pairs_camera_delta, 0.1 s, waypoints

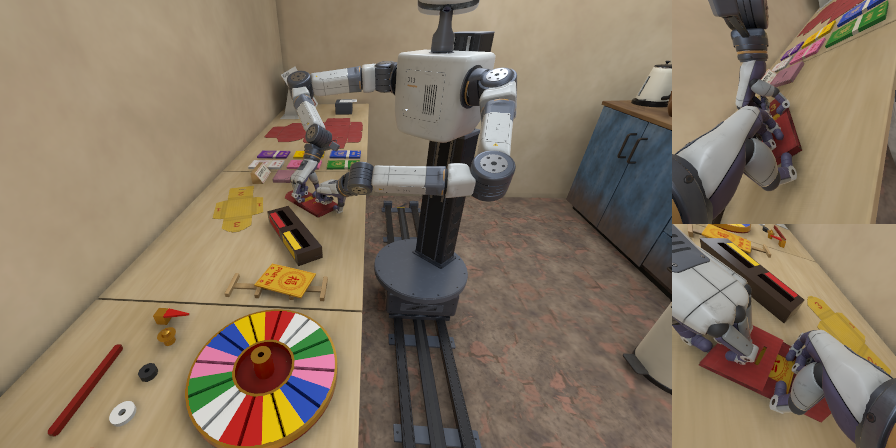R -93 -82 1100, 17 90 40, -74 39 -55, 21, tips 16 22 105, 17 72 107, 6 43 75, -10 40 66, -21 39 59. L -18 -56 1048, -16 70 70, 64 61 -46, 12, tips 17 -28 107, 17 -66 108, 6 -43 74, -10 -40 66, -22 -39 60. Base. Camera 525, -4 -84 -54

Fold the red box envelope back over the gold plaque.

R: position x=+1 y=+6 z=+4 rotation rx=+0.1 ry=+0.2 rz=+0.1 grip=+2 thumb thumb_x=+0 thumb_y=-2 thumb_z=+3 index index_x=+0 index_y=+0 index_z=+0 middle middle_x=+0 middle_y=+0 middle_z=-1 ring ring_x=+0 ring_y=+0 ring_z=+0 little little_x=-1 little_y=+0 little_z=+0 | L: position x=+0 y=+6 z=+2 rotation rx=-1.8 ry=+1.0 rz=-1.5 grip=-1 thumb thumb_x=+0 thumb_y=+0 thumb_z=+0 index index_x=-1 index_y=-1 index_z=+1 middle middle_x=+0 middle_y=+0 middle_z=+0 ring ring_x=+0 ring_y=+0 ring_z=-1 little little_x=+0 little_y=+0 little_z=+0 | base forward=+0 left=+0 turn_left=+0.0
